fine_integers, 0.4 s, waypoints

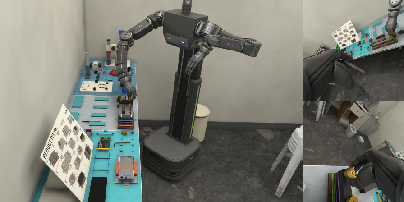R 546 -24 110, 9 1 -100, -9 100 0, 19, tips 11 23 104, 20 56 105, 5 53 105, -9 36 47, -18 35 43. L 387 323 387, 0 0 -100, -97 26 0, 81, tips 13 10 103, 18 -89 104, 3 -90 105, -11 -90 102, -24 -88 86. Base. Camera 1742 1116 1016, -68 -55 -48, -66 75 7
54604,-2443,10997,-1359,30528,130,1857,1146,2337,10392,1990,5607,10545,488,5302,10546,-892,3596,4674,-1834,3495,4289,38680,32335,38667,19167,-24880,-10,8060,1263,1033,10330,1774,-8906,10425,332,-8956,10524,-1054,-9009,10211,-2365,-8790,8573,0,0,0

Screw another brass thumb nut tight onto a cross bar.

54573,-2573,10583,5297,30045,-267,362,1366,3679,10013,1891,4610,10246,488,4721,10354,-910,3619,4636,-1782,3420,4309,38632,32345,38684,19165,-24876,-19,8060,1263,1033,10330,1774,-8906,10425,332,-8956,10524,-1054,-9009,10211,-2365,-8790,8573,2,0,-2
